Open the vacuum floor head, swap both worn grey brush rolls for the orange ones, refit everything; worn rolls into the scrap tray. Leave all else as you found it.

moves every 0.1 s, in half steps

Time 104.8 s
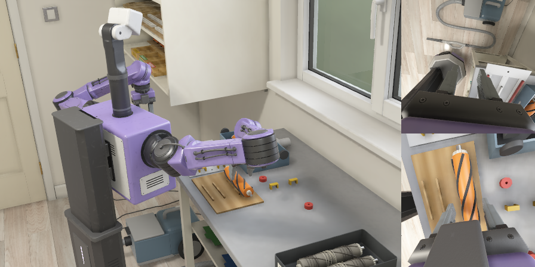C523 R521727669488594532594500534060e531653571 L428705769500600500595500531042e349677757

R499560504
R500536500
R500518500500500500500
hold
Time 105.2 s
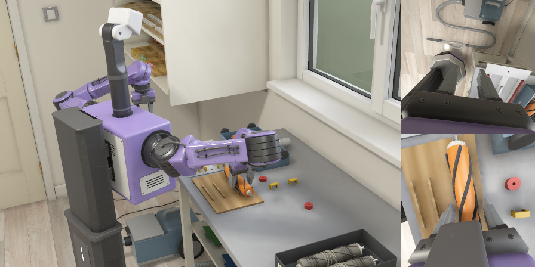C523 R521735670489594533594499534060e532654573 L428705769500600500595500531042e349677757

R500500500
hold
R500498498500500500470
hold
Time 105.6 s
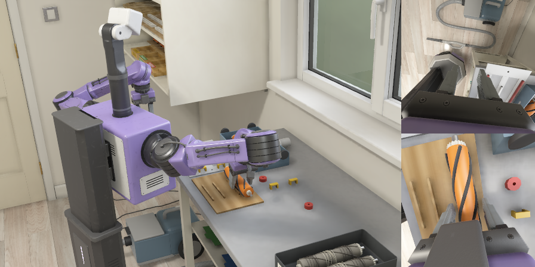C523 R521735670489594532594500534058e532654574 L428705769500600500595500531042e349677757

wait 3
R500500500
hold
hold
R500470500
R501436504
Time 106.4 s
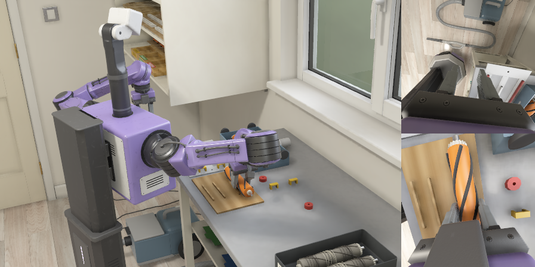C523 R521735670489594533594500534044e532654573 L428705769500600500595500531042e349677757

R512400518e491472494
R527386536e495462515
R552406568e508458553
R573436592500502500500e517460588
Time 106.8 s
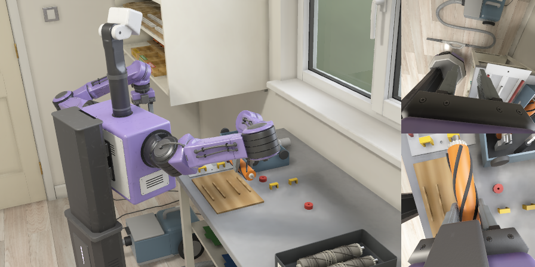C523 R525718674489594532594499534044e531648575 L428705769500600500595500531042e349677757

R586470612e523474612
R592486619
R594496620
R594498620
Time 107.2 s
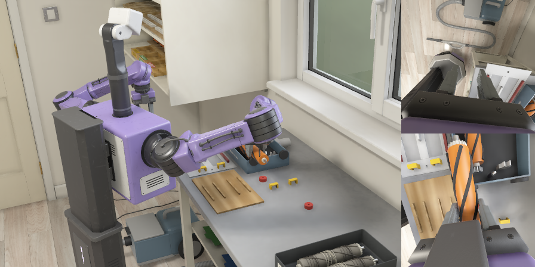C523 R537715690489594532594500533044e535644594 L428706769500600500595500531042e349677757

R594500620502502500500e508524629
R592500617e502536626
R580502601
R564502577
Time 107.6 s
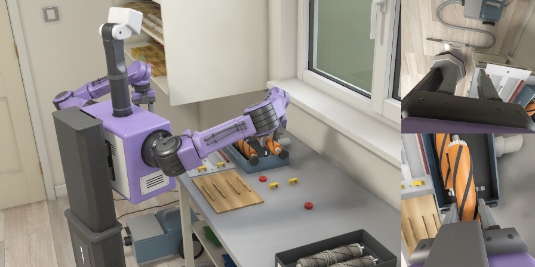C523 R554714712488594532594501533044e535649615 L428705769500600500595500531042e349677757

R540500547
R521500523502502498500
R507500505
hold
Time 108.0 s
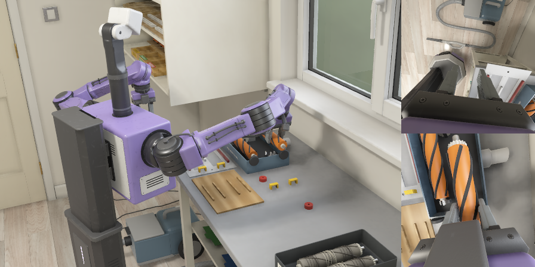C523 R559714718489594532595500532044e534651623 L428705769500600500595500531042e349677757

hold
hold
hold
R491500528
R480502557
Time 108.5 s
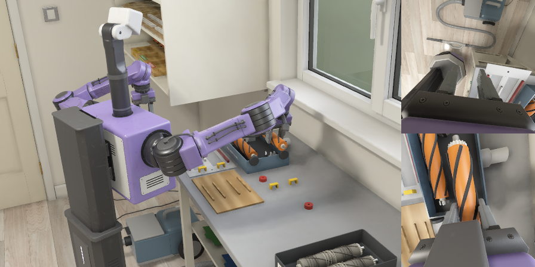C523 R559714718489594533595500532044e534651623 L428705769500600500595500531042e349677757

R470504589
R465510602
R465522602
R468538588
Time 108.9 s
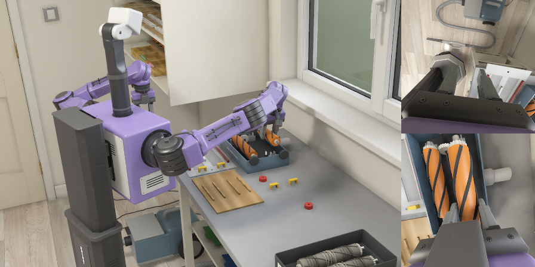C523 R554716731489594532595500532044e528655638 L428705769500600500595500531042e349677757

R479552559
R490560532
R498550511
R500534502
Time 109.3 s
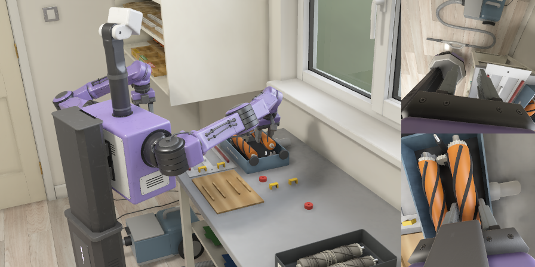C523 R551724741489594532595500532044e523662647 L428705769500600500595500531042e349677757

R500516502
R499508504
R497508507
R499510504
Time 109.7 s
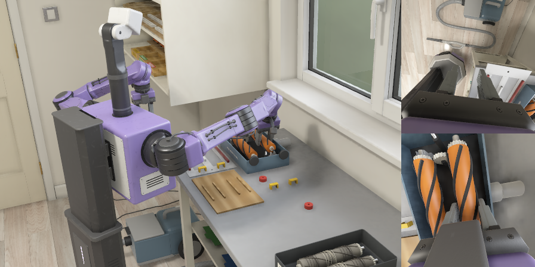C523 R551728742489594532595500532044e523663648 L428705769500600500595500531042e349677757

R502512498
R502510491
R502510491
R501510494
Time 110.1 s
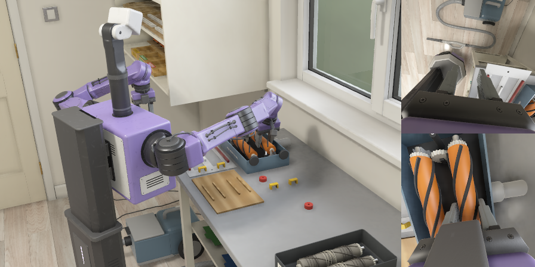C523 R551730741489594533595500532044e523664647 L428705769500600500595500531042e349677757

R502512498
R500514500
R500508502
R499502506
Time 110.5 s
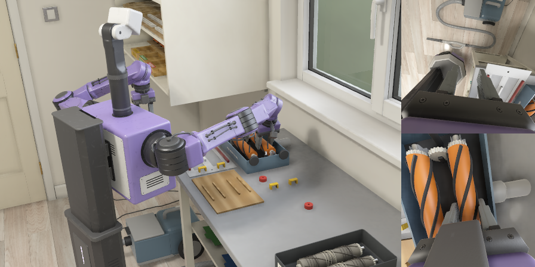C523 R551732741489594533595500532044e523665648 L428705769500600500595500531042e349677757

hold
hold
R498500502
hold
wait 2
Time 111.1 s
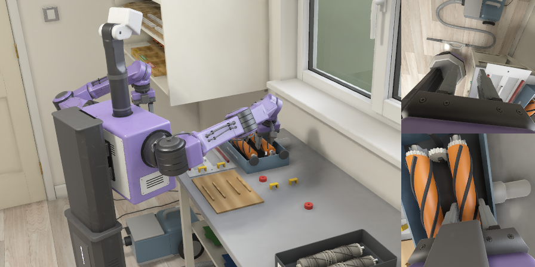C523 R551732741489594533595500532044e522665648 L428705769500600500595500531042e349677757

R498500502500500500512 L519506480500498500500
R498496502 L540510456500494500500
R498472502 L567518426500490500500
R502444498e506478489 L586520408500488500503
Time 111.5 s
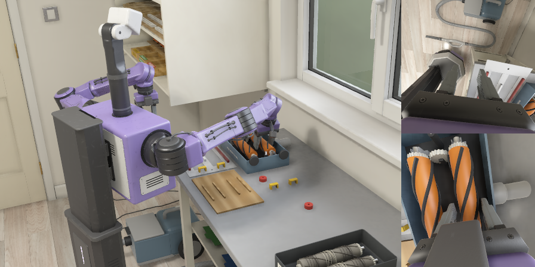C523 R550731742489594532595500532056e522665649 L431706765500600500594500533042e351672759

R498414480500498498500e520452466 L596524396500486500500
R493406454496494499500e529436448 L599524391500486500500
R488428417491488498500e542428413 L601526391500486498500
R482460385487484496500 L601526389500486498500
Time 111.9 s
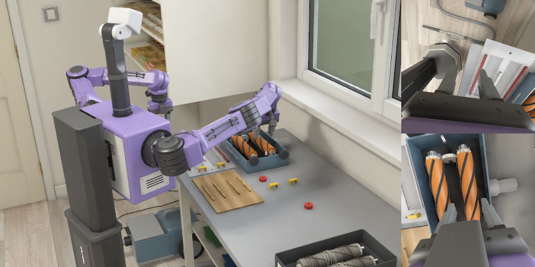C523 R550717737490595531594499534056e526656641 L448711747499600501591501541045e367650764

R478488362485482495500 L601526389499486496500
R478500353485482495488 L597524392498486498500e649428490
R476502354485482495500 L584522407498488498500
R477504360485482495500 L565516426498490498500
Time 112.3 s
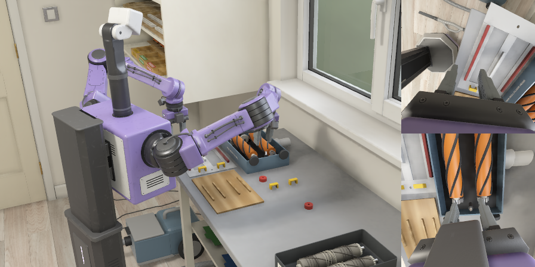C523 R547715714490597523590499543044e533647621 L464715730499600501588501548045e391636763

R479504380487484494500 L540510454
R482502406489486496500
R489502441
hold
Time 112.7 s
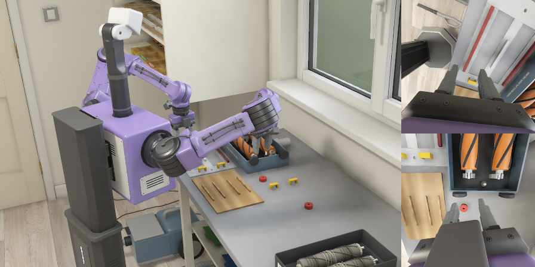C523 R544716698492598517587498550044e534643607 L469716724499600500586501551045e399634761

hold
hold
hold
hold
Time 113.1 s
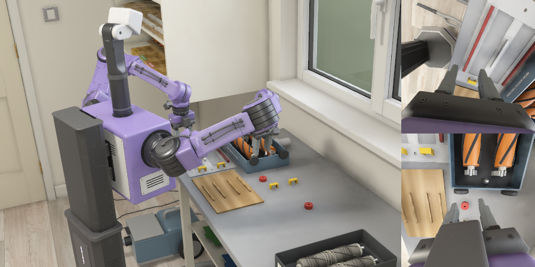C523 R544716696492598516586499551044e534643607 L469716724500600500586500551045e399634762

L500500500 B500500495
B500500481
L502500500 B500500461
R503500495 L504500497 B500500445
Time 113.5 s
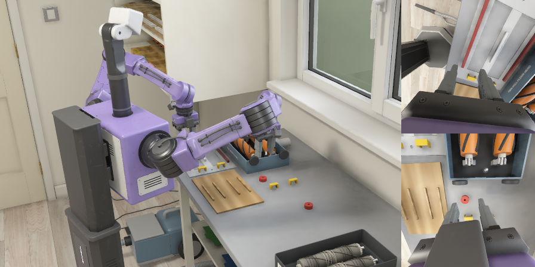C523 R547716688493598516589499545044e533643602 L474716721500600500589500545045e404634762

B500500439
B500500444
B500500458
R496498503498500500500 B500500479
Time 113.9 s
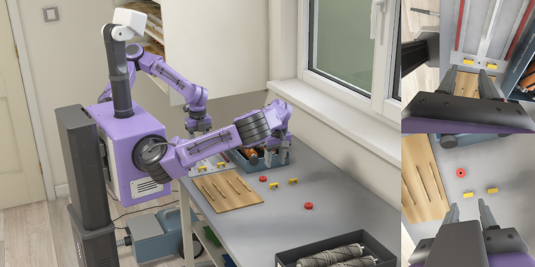C523 R553716668495598517595499532044e525643584 L486716711499600500595500532045e424634762

R497498505 L496500503
R497500507
hold
R500500500 L500500500
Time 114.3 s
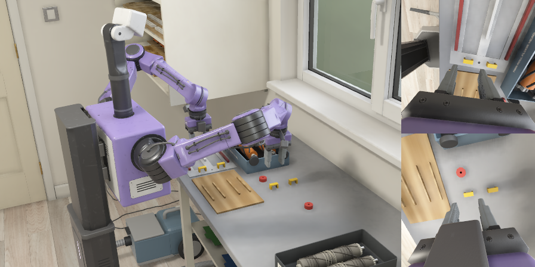C523 R552716669495599516595500532044e525643584 L485716712500600500595500532045e425634762

hold
hold
hold
R500524500 L500522500
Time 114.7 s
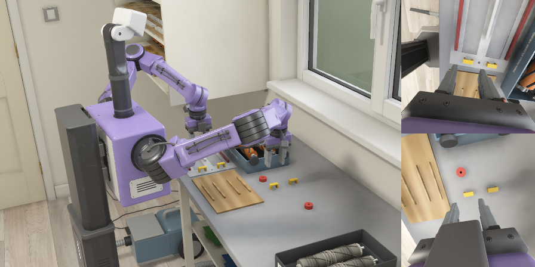C523 R553716669495599516595500532044e525643584 L485716712500600500595500532045e425634762

R500550498 L500548500
R501578496 L500574500
R502590498 L502586502
R502590498 L502584500e534536506
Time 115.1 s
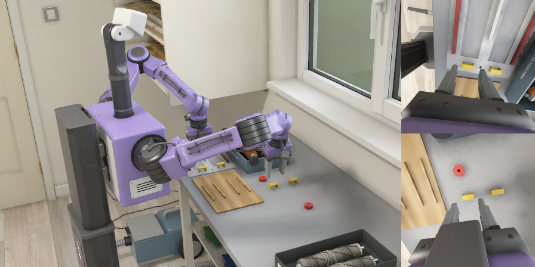C523 R553728668494599516595500532044e526646585 L486727712499600500595501532045e428637763

R500582500500502500500 L500578500e532536506
R500566498e510534508 L498562500e523532506
R500550500 L498548500
R500528500500500500500 L500528500
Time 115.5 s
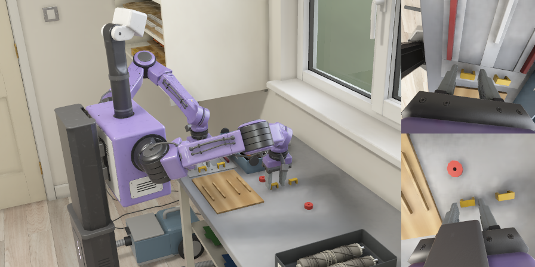C523 R553738668494599516595500531044e528651587 L485737712499600500595501532045e433642763

hold
hold
R498500498
R498500498500500500473 L500500500500500500472
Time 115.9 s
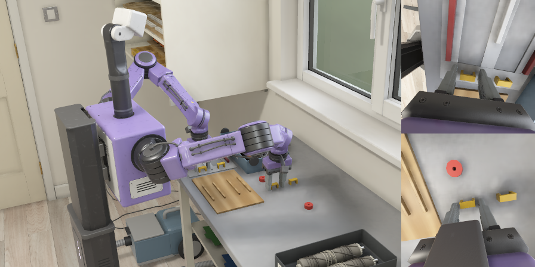C523 R553739668494599516595500531044e529652587 L486739712500600500595500532045e434643763

hold
R500500500
hold
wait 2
L500468500
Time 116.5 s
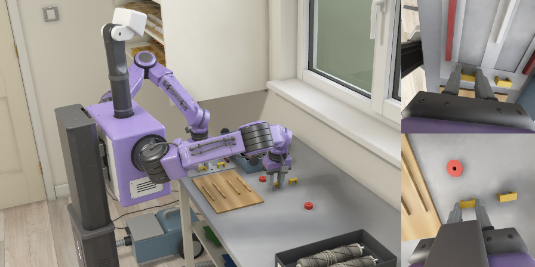C523 R553739668494599516595500531031e529652587 L486739712500600500595500532031e434643763

R500496500 L500434502
R500474500 L510396512e455460500
R500446500 L524382528e453464501
R497412507 L549398556e468480502
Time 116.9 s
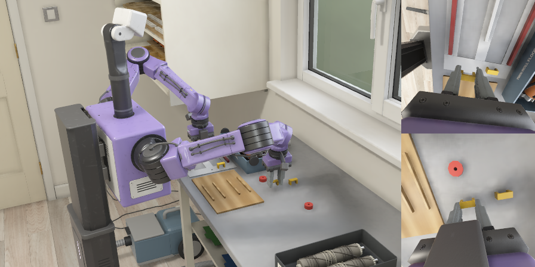C523 R553735668495599516595500531031e528651586 L488723714500600500595500532031e428637763

R494392520 L573426584e488496502
R487394547 L593462604e511512502
R478412579 L601484615e529522501
R469444606 L604498619e540528498
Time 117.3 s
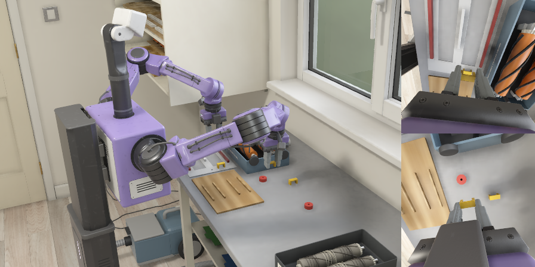C523 R550718676494599516595500531031e526644589 L502716730499600500595501532031e428638763

R464470621 L604502621
R459488628 L604502621
R460496630 L604502619
R461504628e477522616 L604502617e573540476
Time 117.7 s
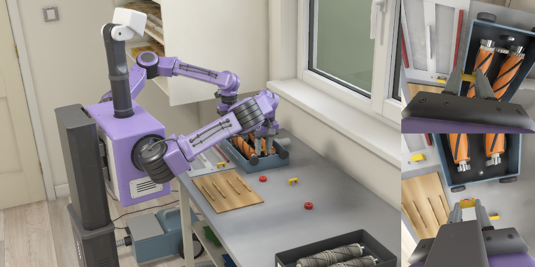C523 R544716696494599515595501531031e524643607 L519716749499600499595502532031e437643762

R463512617e474532609 L604502617e581550468
R472526589e481536581 L599504613
R484538554 L596508606
R492536524 L575522583504502497500
